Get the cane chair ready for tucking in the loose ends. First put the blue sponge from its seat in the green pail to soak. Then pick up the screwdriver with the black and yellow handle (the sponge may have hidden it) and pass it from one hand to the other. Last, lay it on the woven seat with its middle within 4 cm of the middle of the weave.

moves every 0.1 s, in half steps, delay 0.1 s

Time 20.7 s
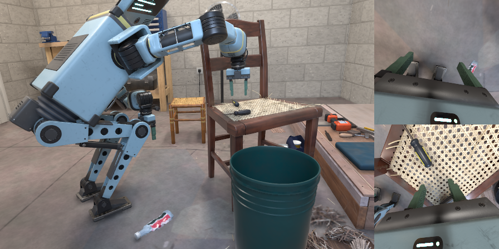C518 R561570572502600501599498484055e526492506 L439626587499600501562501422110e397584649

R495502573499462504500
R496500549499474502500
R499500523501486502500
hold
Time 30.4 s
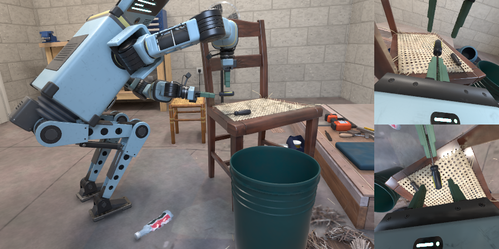C518 R547557564500600501504499600055e522491492 L531569566598517495495500400004e431567629

R502548501498506501500
R502546501
R502542501500502500500
R502534499
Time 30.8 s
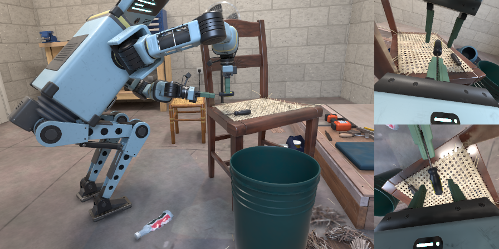C518 R547567565500600499508501600055e524494494 L531569566598517495495500400004e431567629

R500520500
hold
hold
R500498500500500500460
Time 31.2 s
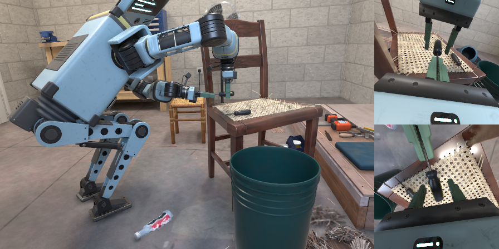C518 R547571565500600499508501600055e524495494 L531569566598517495495500400004e431567629

R500498500500500500460
R500500500500500500460
R500500500500500500462
hold
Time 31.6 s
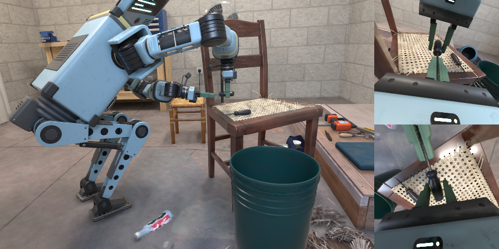C518 R547571565500600499508501600028e524495494 L531569566598517495495500400004e431567629

hold
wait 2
L499500498500500500531
hold
hold
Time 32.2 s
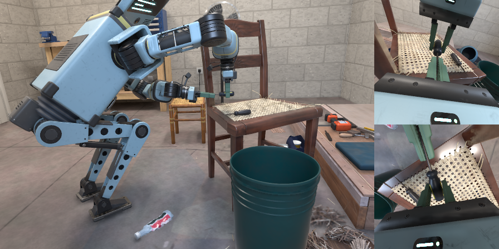C518 R547571565500600499508501600027e524495494 L531569565598517495495500400018e431567629

L501500502
hold
hold
R510500499500502500500 L490500501
